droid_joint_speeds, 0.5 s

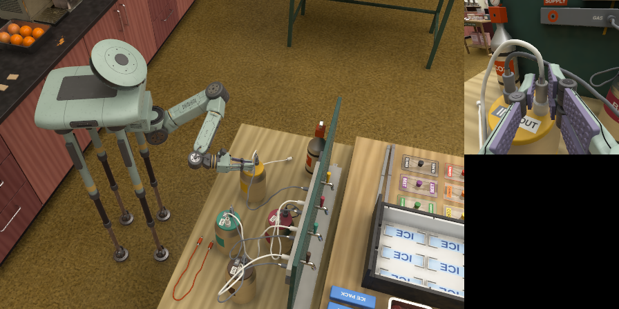R joints -19 114 91 137 149 108 -112, 675 -266 255, 99 -6 -13, -6 -100 1, 16. Torso joints 543. Base. Camera 603 -1601 1822, 0 67 -75, 100 -4 -4

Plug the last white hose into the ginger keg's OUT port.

[0.00, 0.04, -0.02, 0.02, 0.03, 0.05, 0.00, 1.00, 0.002, 0.000, 0.000, 0.000]
